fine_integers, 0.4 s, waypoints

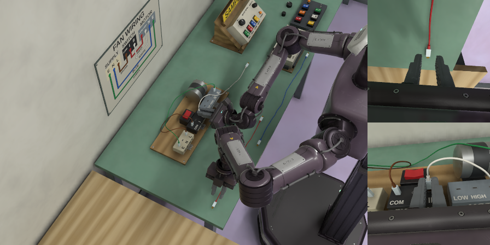R 592 87 69, 94 -1 -35, -1 -100 0, 8. L 371 382 55, 0 34 -94, -100 1 1, 22. Base. Camera 88 1097 1667, 28 -48 -83, -88 -48 -2
59247,8674,6914,25724,-78,17951,843,37054,38190,5541,-20228,20506,3574,2243,0,0,0

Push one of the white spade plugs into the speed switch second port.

59050,8650,5182,25824,396,17703,0,36974,38161,5596,-20224,20504,3585,2243,98,-6,-1
